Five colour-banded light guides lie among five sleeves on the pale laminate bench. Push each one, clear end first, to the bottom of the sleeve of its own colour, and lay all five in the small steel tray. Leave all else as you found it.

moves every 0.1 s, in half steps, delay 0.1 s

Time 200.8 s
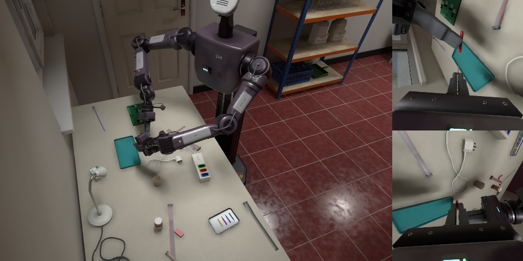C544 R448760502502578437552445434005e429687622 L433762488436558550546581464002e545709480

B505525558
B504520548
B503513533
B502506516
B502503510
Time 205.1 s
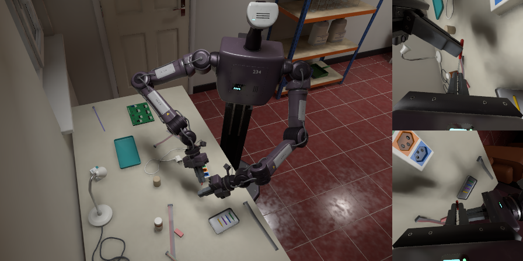C544 R518759434533578447578445469005e444686525 L514761418419558498558581492002e625718471

L504498509
L503498507500502500500
hold
hold
L500500500
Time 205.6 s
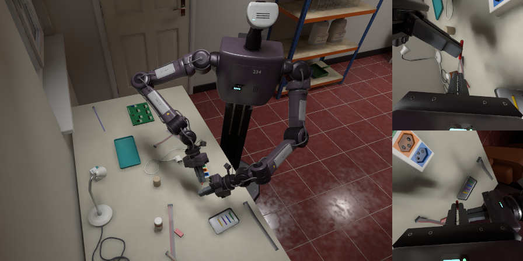C544 R519759435534578447578445469005e444686525 L514761419419558498558581492002e626718472

L499500496
hold
L501498502
L502498506
hold
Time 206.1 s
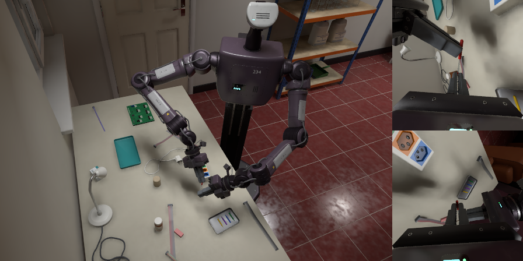C544 R518759434533578446578445469005e444686525 L514761419419558499558581492002e625717471

L504498505
L505498507
hold
hold
hold
L504496509
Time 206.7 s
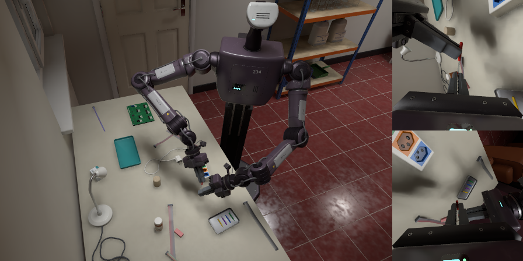C544 R518759434533578447578445469005e444686525 L514761419419558498558581492002e626718472

L506494517
L509496518
L509496518
L506496517
L506496517
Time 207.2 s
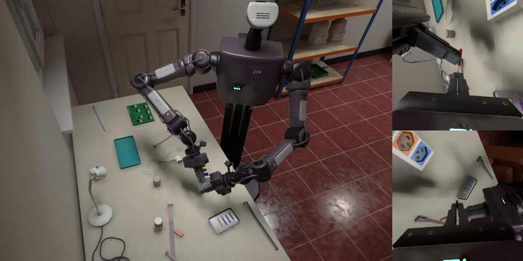C544 R518759434533578446578445469005e444686525 L515761423419558498558581492002e628720474

L506496517
L507496519
L506496515
L504498511
L504498509
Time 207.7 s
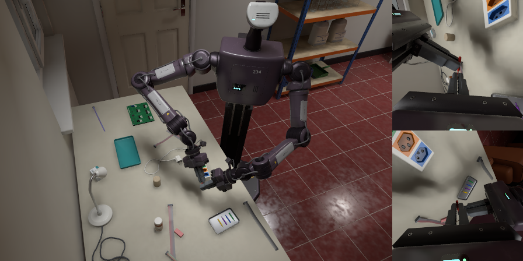C544 R518759435534578447578445469005e444686525 L516760427419558498558581492002e631722476

L505498509
hold
hold
hold
L501498504
L500498500500502500513
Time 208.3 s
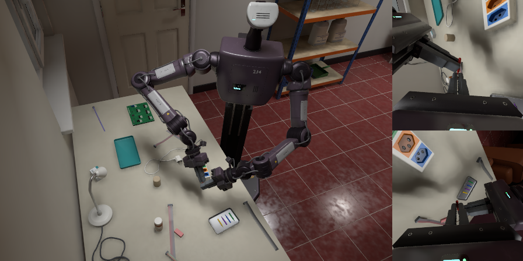C544 R519759435534578447578445469005e444686525 L517760428419558498558581492002e631722477

hold
hold
hold
hold
hold
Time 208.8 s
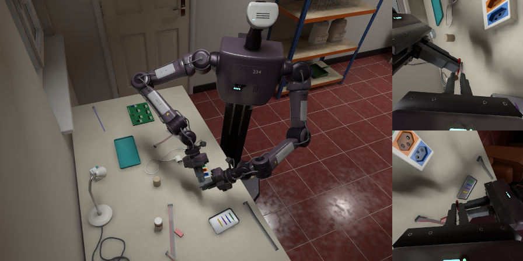C544 R518759434533578446578445469005e444686525 L517760427419558498558581492015e631722476

L504498499
L508492486
R503500501 L513486472
R506502493498494505500 L515486462500498500500
R511508483496486512500 L521488460499498496505
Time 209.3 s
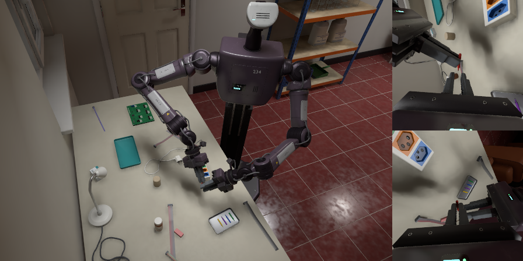C544 R518759434533578446578445469005e444687525 L518759424419558498558581492015e631720475

R515512473496482517500 L549490460494494485500
R518516468496480517500 L581492465493488475500
R521516464494478517500 L599494484492488473500
R521516464494476517500 L603498501492488473500e563488504
R519516465494478517500 L602500508492488473500e565486507
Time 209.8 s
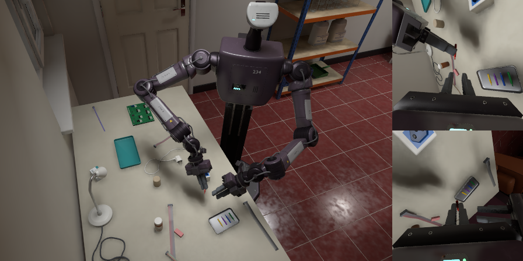C544 R522764426532580449589456486005e449691516 L534757415429570489571570493020e638716472

R519518465494478517500 L602500510492488473500
R518518463496478517500 L602502510491488471500
R518518463496478517500 L603502512491488471500
R518518463494476517500 L605502511492488473500
R519518465496476517500 L605500511494488472500
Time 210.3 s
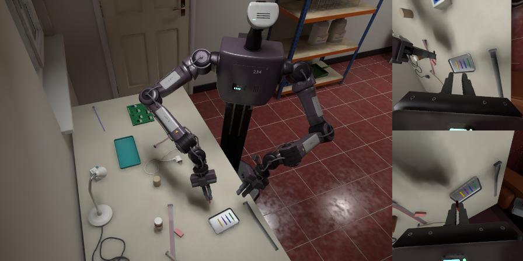C544 R527769416529582451595471509005e456694504 L563757417452584476587549498020e656713476

R518518463496478517500 L603500512493488471500e548464503
R516520464496478517500 L602500510491488471500e553452499
R517520466496476517500 L604498510491488471500e555444498
R518520468496476517500 L603498512492488473500e549438499
R514518469495478515500 L596498511493488475500e539446502
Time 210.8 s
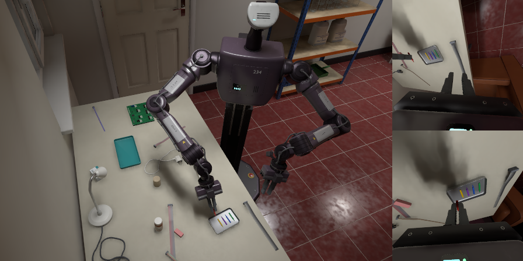C544 R532775405527585455594487532005e466695492 L592757420480591465597524506020e671702478

R512518474496480512500 L583498511493488477500e529456502
R508514482497484510500 L566496509494490479500e515464494
R506510487497486510500 L545496506495494482500e505474490
L523498504498496490500e499488492
hold
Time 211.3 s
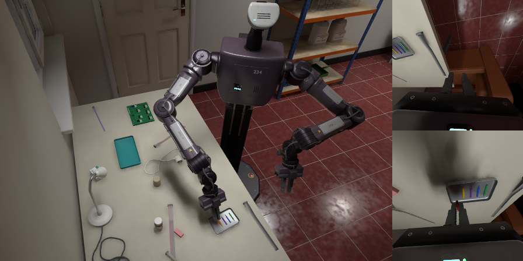C544 R536780398525587456587499549005e474695485 L613757422502591458599504514020e680690478

R499498503
hold
hold
hold
R499500503 L496498501
hold
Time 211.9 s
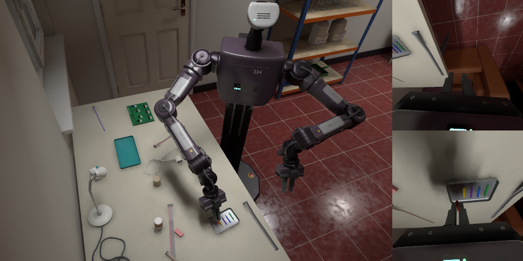C544 R536780398525587457587500549005e474695485 L613757422504591458599503515020e679689478

L497500503
hold
hold
hold
R497506503
R497516503500498500500
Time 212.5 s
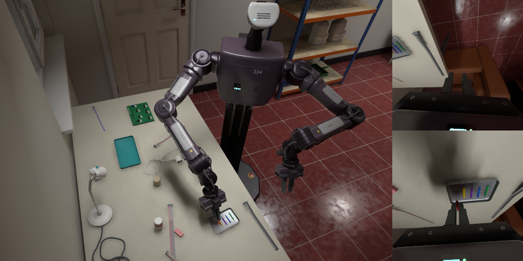C544 R536780398525587456587500549005e474695485 L613757422504591458599503515020e679689478

R499528503
R498532501
R499528503
R501518502
R499512503
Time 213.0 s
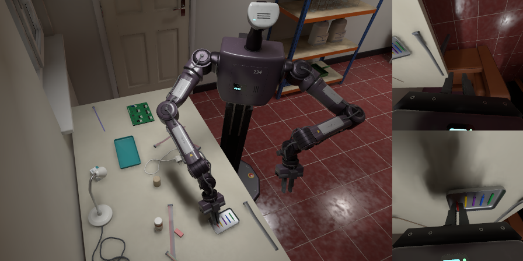C544 R535788398525587457587500550005e477698485 L613757422504591458599503515020e679689478

R499508503500500500510
R499504503500500500507
hold
hold
hold
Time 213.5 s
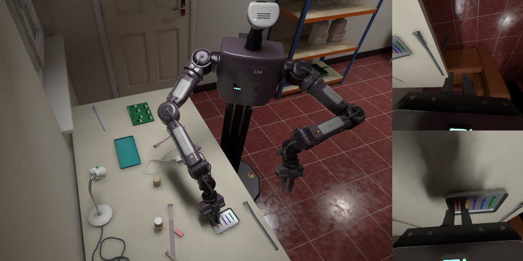C544 R535790398525587457587500550014e478699485 L613757422504591458599503515020e679689478

hold
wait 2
R499474503
R498448505
R493424515
R489410532500500500540
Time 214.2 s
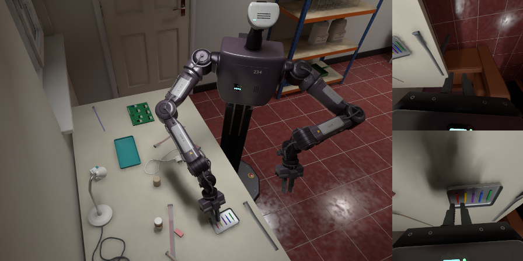C544 R535783399525587457587500550012e475696485 L613757422504591458599503515020e679689478

R482406548500500500540
R478416560500500500540
R481438550500500500540
R488462535500498500540
R494482519502498499526 L500498500
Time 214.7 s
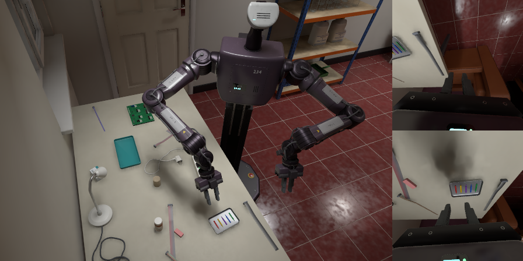C544 R530761410525586456587501550041e461688493 L613757422504591458599503515020e679689478

hold
hold
hold
hold
hold
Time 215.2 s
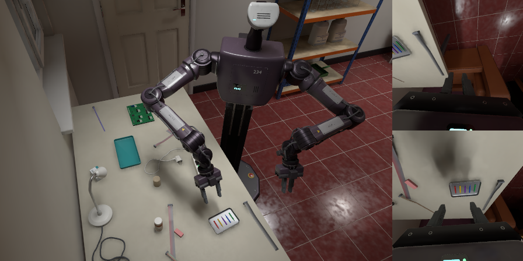C544 R530760412525587457586500550060e459687494 L613757422504591458599503515020e679689478

hold
hold
hold
hold
hold
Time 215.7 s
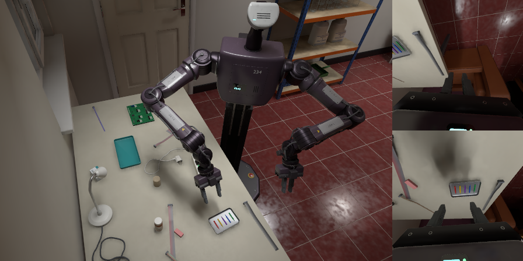C544 R530760412525587457586500550060e459687494 L613757422504591458599503515020e679689478

done
